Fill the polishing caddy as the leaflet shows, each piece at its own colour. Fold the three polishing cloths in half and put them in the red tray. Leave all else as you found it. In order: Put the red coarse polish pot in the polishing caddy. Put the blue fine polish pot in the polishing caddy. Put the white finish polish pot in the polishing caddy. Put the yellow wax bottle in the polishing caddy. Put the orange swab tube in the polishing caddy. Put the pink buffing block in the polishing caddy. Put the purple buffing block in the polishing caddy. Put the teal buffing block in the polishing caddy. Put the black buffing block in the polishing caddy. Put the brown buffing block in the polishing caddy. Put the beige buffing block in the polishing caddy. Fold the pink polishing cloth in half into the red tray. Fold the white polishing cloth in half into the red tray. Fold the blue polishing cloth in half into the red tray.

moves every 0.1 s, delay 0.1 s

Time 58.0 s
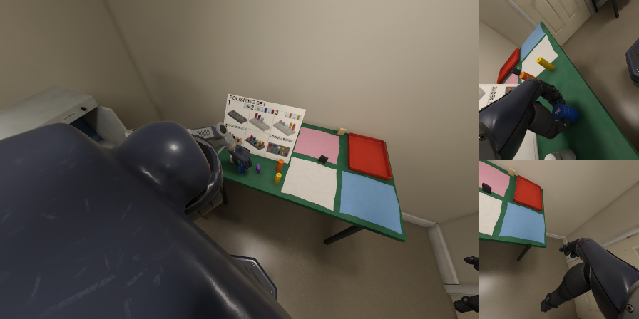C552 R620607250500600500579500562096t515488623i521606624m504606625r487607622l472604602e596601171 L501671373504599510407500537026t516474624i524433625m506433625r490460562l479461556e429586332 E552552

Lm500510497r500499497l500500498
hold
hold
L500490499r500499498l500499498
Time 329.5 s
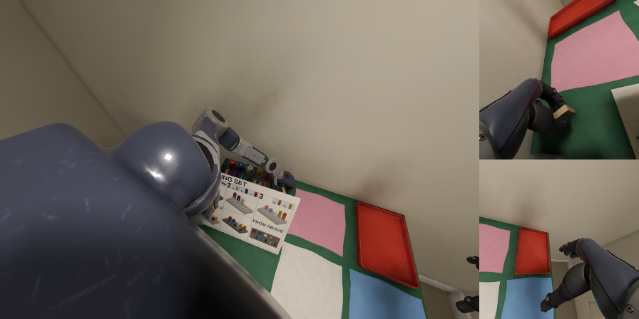C552 R620605250500600500579500562096t515488623i521606624m504606625r487607622l472604602e596601171 L556690347499600497400499500012t515469625i524442626m506443626r490460566l479461560e474585350 E552552

Lt501494498i500502499m500502498r500500499l500500499
Lt501488496i499504498m500505497r500500497l501500497
Lt501485495i499506497m500507496
Lr500500497
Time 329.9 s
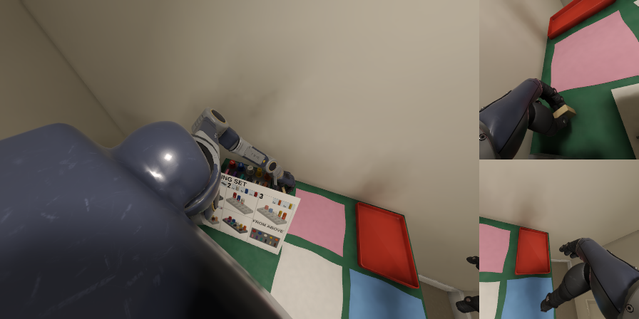C552 R620605250500600500579500562096t515488623i521606624m504606625r487607622l472604602e596601171 L556690347499600497400499501010t515468624i524442625m506443625r490460564l479461558e474585350 E552552

Li499507497m499508496r500500497l501500497
Li499507498m499508497
Lr500500497
Lr500500497l500500498
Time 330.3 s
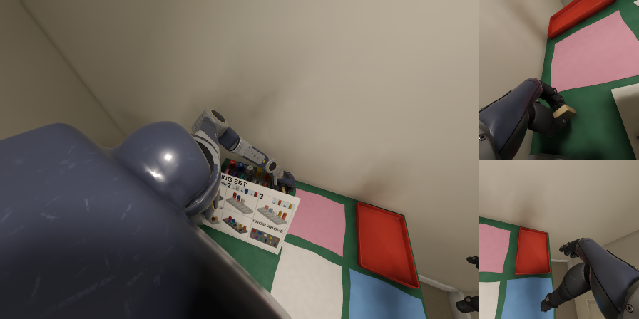C552 R620605250500600500579500562096t515488623i521606624m504606625r487607622l472604602e596601171 L556690347499600497400499500010t515467624i524442625m506444626r490460561l479461555e474585350 E552552

hold
hold
Lr500499498l500499498
hold
L499498499
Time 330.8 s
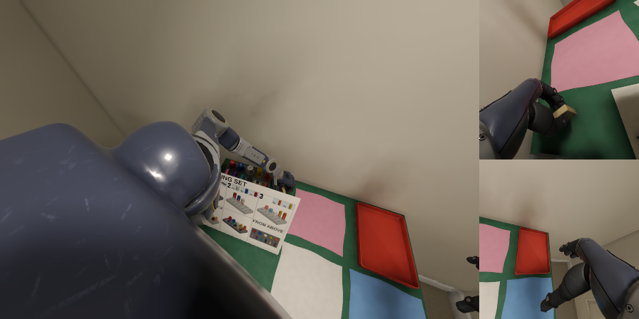C552 R620605250500600500579500562096t515488623i521606624m504606625r487607622l472604602e596601171 L556690347499600497400499500010t515467624i524442625m506444626r491460557l479460552e474585350 E552552

L499497499r499499499l500499499
L499496500
L500495500
L499493500r500498499l500499500
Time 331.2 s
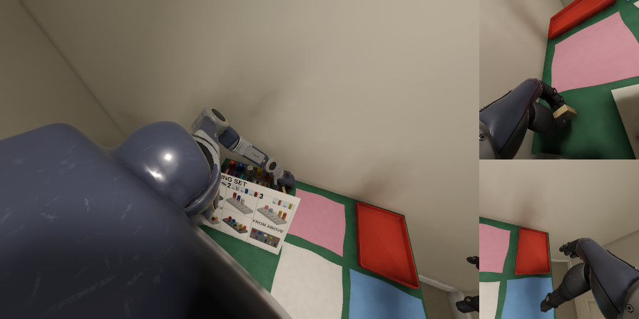C552 R620605250500600500579500562096t515488623i521606624m504606625r487607622l472604602e596601171 L556689347499600497400499500010t515467624i524442625m506444626r490459557l478459551e474584351 E552552

L499491499
L500490499
L499489499500501500500
L497487499500503500500
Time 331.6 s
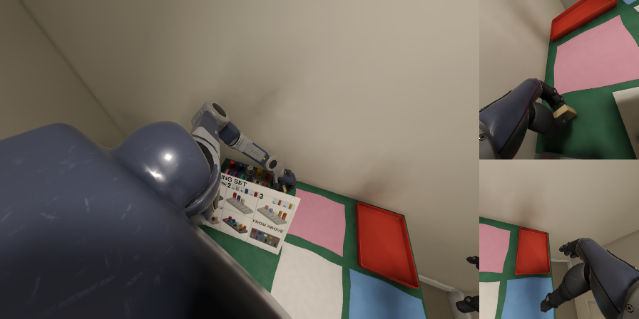C552 R620605250500600500579500562096t515488623i521606624m504606625r487607622l472604602e596601171 L556685347499600497400499501010t515467624i524442625m506444626r490457556l478458551e475580352 E552552

L496486500500505500500
L494486501500507500500e481506497
L492486501500508500500
L490487501500507500500
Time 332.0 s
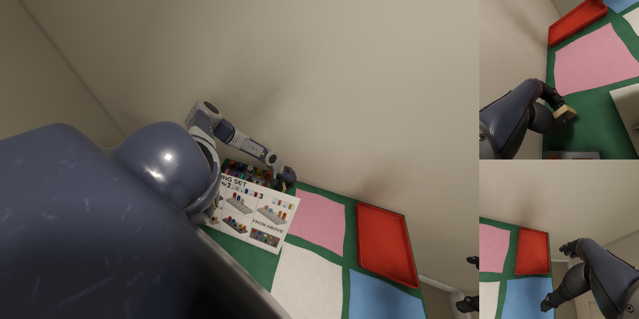C552 R620606250500600500579500562096t515488623i521606624m504606625r487607622l472604602e596601171 L554679347499600497400499509010t515467624i524442625m506444626r490457556l478458551e470579352 E552552

L489488501500507500500
L485489503500507500500
L481490503499506500500
L477491503499506500500
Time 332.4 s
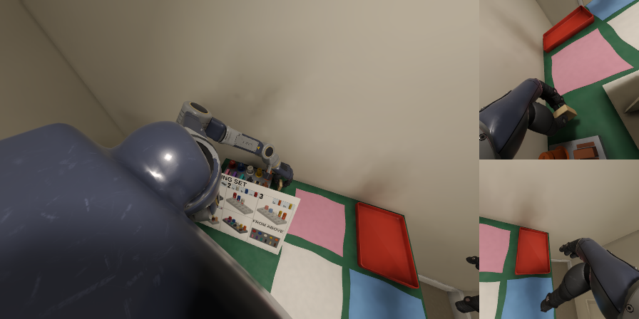C552 R620606250500600500579500562096t515488623i521606624m504606625r487607622l472604602e596601171 L549674349499600497402499520010t515467624i524443625m506444626r490457556l478458551e462579351 E552552

L474492504500506500500
L474494506500506500500
L475497506500507500500
L477500506500506500500
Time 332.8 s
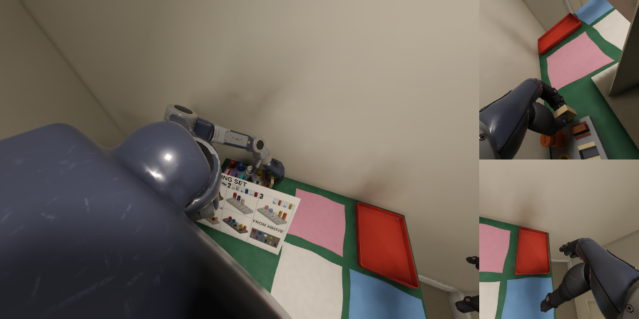C552 R620606250500600500579500562096t515488623i521606624m504606625r487607622l472604602e596601171 L538672351499600497404500529010t515467624i524443625m506444626r490457556l478458551e452580348 E552552

L479501506500506500500
L481503506500506501500
L483504505501505501500
L485504504501504500500t502487496m499508496
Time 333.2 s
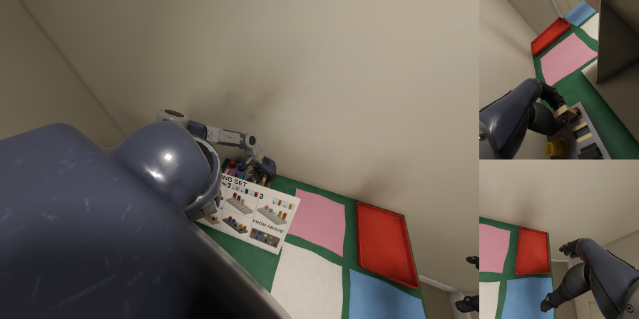C552 R620606250500600500579500562096t515488623i521606624m504606625r487607622l472604602e596601171 L529673354498600498407499537010t515467624i524443625m506444626r490457556l478458551e446581345 E552552

L485504504500504500500
L487505504500504501500
L489505504500503501500
hold
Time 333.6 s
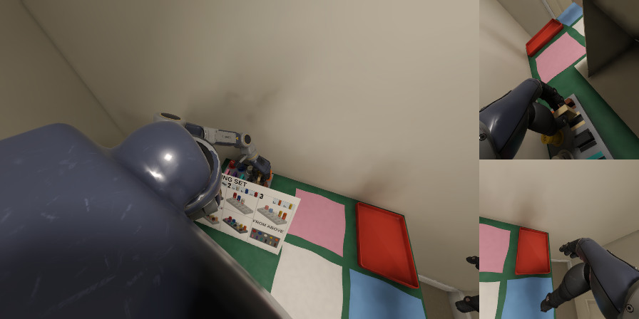C552 R620606250500600500579500562096t515488623i521606624m504606625r487607622l472604602e596601171 L523675356497600498410498543010t516468624i524443625m506444625r490457556l478458551e443583343 E552552

L498500500
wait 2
L499502499500500499500
L499506499500501498500
L499509499499501498500
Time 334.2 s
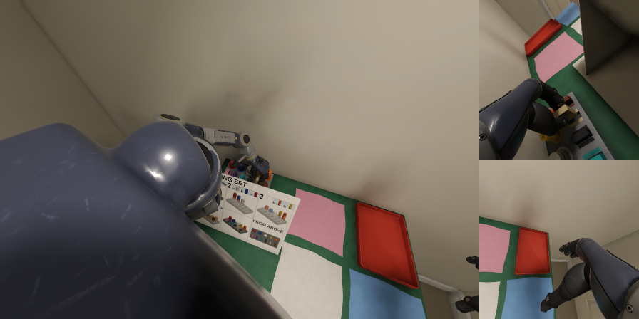C552 R620606250500600500579500562096t515488623i521606624m504606625r487607622l472604602e596601171 L522676357498600498410499544010t516468624i524443625m506444625r490457556l478458551e443584343 E552552

L500510499499501498500
L500509499499501497500
L499507500
L499504499499500499500
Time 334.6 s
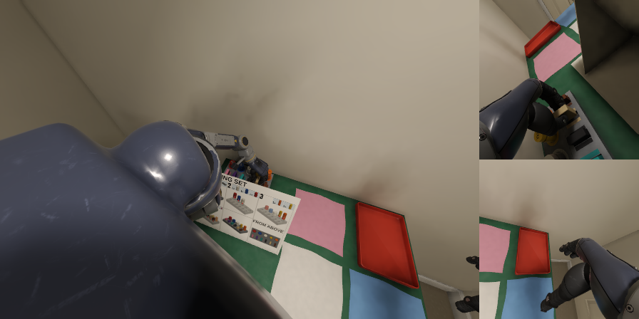C552 R620606250500600500579500562096t515488623i521606624m504606625r487607622l472604602e596601171 L522681356502600496411503545010t516468624i524443625m506444625r490457556l478458551e444589341 E552552

hold
hold
hold
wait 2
L499501500
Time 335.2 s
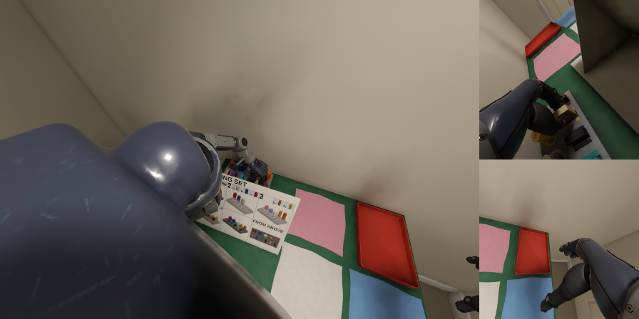C552 R620606250500600500579500562096t515488623i521606624m504606625r487607622l472604602e596601171 L522681356502600495411504545010t516468624i524443625m506444625r490457556l478458551e444590340 E552552

L499502500
L500503499
L500503499
L499503499
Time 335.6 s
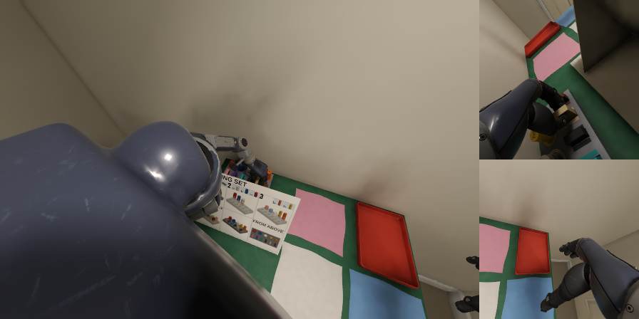C552 R620606250500600500579500562096t515488623i521606624m504606625r487607622l472604602e596601171 L522683356502600495411504545010t516468624i524442625m506444625r490457556l478458551e445591340 E552552

L499503500
L499503500
L500502499
L500502499t500487496
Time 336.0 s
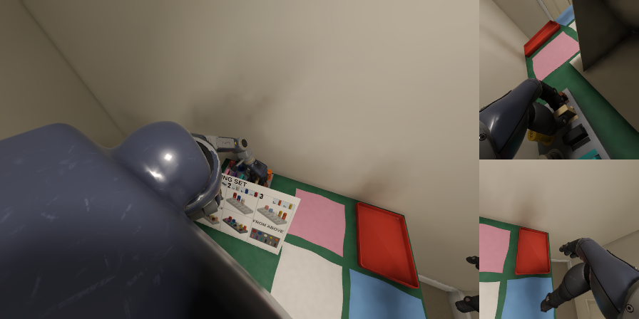C552 R620606250500600500579500562096t515488623i521606624m504606625r487607622l472604602e596601171 L522684357502600495411504545010t516468624i524443625m506444625r490457556l478458551e445592340 E552552

L499503499
L499503499
L500503499
L500503499
